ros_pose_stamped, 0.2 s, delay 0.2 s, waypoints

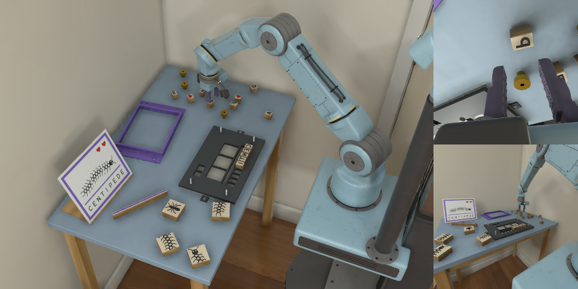R 625 -192 63, -1 1 -100, -33 -94 -1, 33. Base. Camera 34 1140 1331, 27 -64 -72, -92 -39 0
pose: {position: {x: 0.6247, y: -0.1923, z: 0.0633}, orientation: {x: -0.986, y: 0.167, z: 0.003, w: 0.003}}
gripper: {position: 0.0333}
base: {forward: 0.0000, left: 0.0000, turn_left: 0.000}

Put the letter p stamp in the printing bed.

pose: {position: {x: 0.6358, y: -0.2034, z: 0.0561}, orientation: {x: -0.991, y: 0.133, z: 0.001, w: 0.000}}
base: {forward: 0.0001, left: -0.0004, turn_left: 0.000}
